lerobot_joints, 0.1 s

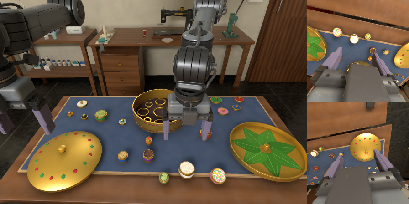R joints 12 0 0 87 -1 -99 1, 502 -244 301, 0 0 -100, 0 -100 0, 94. L joints 4 -1 -16 83 2 -87 13, 443 135 219, 0 0 -100, 0 -100 0, 94. Torso joints 728. Base. Camera 793 72 596, -80 -5 -60, -4 100 -3
{"right_j1.pos": 11.8, "right_j2.pos": -0.1, "right_j3.pos": -0.1, "right_j4.pos": 87.0, "right_j5.pos": -0.5, "right_j6.pos": -98.8, "right_j7.pos": 0.6, "right_grip.pos": 100, "left_j1.pos": 4.4, "left_j2.pos": -1.4, "left_j3.pos": -15.7, "left_j4.pos": 82.8, "left_j5.pos": 2.5, "left_j6.pos": -87.5, "left_j7.pos": 13.3, "left_grip.pos": 100, "t1.pos": 727.9, "forward.pos": 0.0, "left.pos": 0.0, "turn_left.pos": 0.0}

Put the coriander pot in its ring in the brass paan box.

{"right_j1.pos": 11.8, "right_j2.pos": -0.1, "right_j3.pos": -0.1, "right_j4.pos": 87.3, "right_j5.pos": -0.6, "right_j6.pos": -99.2, "right_j7.pos": 0.7, "right_grip.pos": 100, "left_j1.pos": 4.4, "left_j2.pos": -1.4, "left_j3.pos": -15.8, "left_j4.pos": 83.3, "left_j5.pos": 3.3, "left_j6.pos": -87.8, "left_j7.pos": 12.6, "left_grip.pos": 100, "t1.pos": 702.7, "forward.pos": -0.1, "left.pos": 0.1, "turn_left.pos": 0.0}
